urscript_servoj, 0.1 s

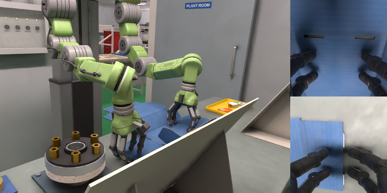R joints 12 3 65 25 151 118 -142, 550 -250 898, -1 20 -98, 1 -98 -20, 29, tips 18 -23 146, 18 22 146, -18 22 146, -18 -22 146. L joints -12 12 32 62 139 132 -34, 546 66 900, -1 -12 -99, 100 0 -1, 71, tips 19 43 147, 18 -44 147, -18 -43 147, -18 43 147. Torso joints 774. Base. Camera 999 -721 1269, -62 74 -27, 76 65 5
servoj([0.2117, 0.0597, 1.1300, 0.4335, 2.6424, 2.0648, -2.4756]) # right
rq_move(197) # right
set_thumb([0.018, -0.023, 0.146]) # right
set_index([0.018, 0.022, 0.146]) # right
set_middle([-0.018, 0.022, 0.146]) # right
set_ring([-0.018, -0.022, 0.146]) # right
servoj([-0.2118, 0.2086, 0.5583, 1.0788, 2.4203, 2.3057, -0.5995]) # left
rq_move(112) # left
set_thumb([0.019, 0.043, 0.147]) # left
set_index([0.018, -0.044, 0.147]) # left
set_middle([-0.018, -0.043, 0.147]) # left
set_ring([-0.018, 0.043, 0.147]) # left
set_torso([0.774])
set_base([0.000, 0.000, 0.0000])

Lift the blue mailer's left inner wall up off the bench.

servoj([0.2099, 0.0689, 1.1196, 0.4299, 2.6457, 2.0599, -2.4714]) # right
rq_move(194) # right
set_thumb([0.018, -0.023, 0.147]) # right
set_index([0.018, 0.023, 0.146]) # right
set_middle([-0.018, 0.023, 0.146]) # right
set_ring([-0.018, -0.023, 0.146]) # right
servoj([-0.2031, 0.1969, 0.5148, 1.1003, 2.4868, 2.2291, -0.5579]) # left
rq_move(142) # left
set_thumb([0.018, 0.040, 0.146]) # left
set_index([0.018, -0.028, 0.147]) # left
set_middle([-0.018, -0.042, 0.147]) # left
set_ring([-0.018, 0.042, 0.147]) # left
set_torso([0.773])
